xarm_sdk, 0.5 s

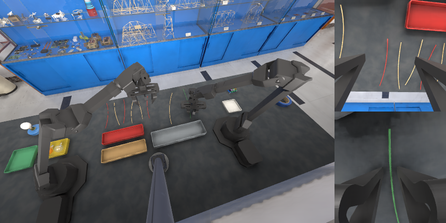R 249 -276 12, 2 0 -100, 28 96 1, 18. L 289 -1 175, -2 5 -100, -1 100 5, 66. Camera -93 -18 655, 52 -14 -84, -26 -96 0
right.set_servo_cartesian([248.9, -276.0, 12.3, 179.7, 1.4, 163.8])
right.set_gripper_position(235)
left.set_servo_cartesian([288.8, -0.9, 174.7, 176.9, -1.2, -179.1])
left.set_gripper_position(850)

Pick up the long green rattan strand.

right.set_servo_cartesian([248.4, -277.6, 12.3, 179.7, 1.4, 163.7])
right.set_gripper_position(0)
left.set_servo_cartesian([288.8, -1.0, 174.5, 176.9, -1.2, -179.1])
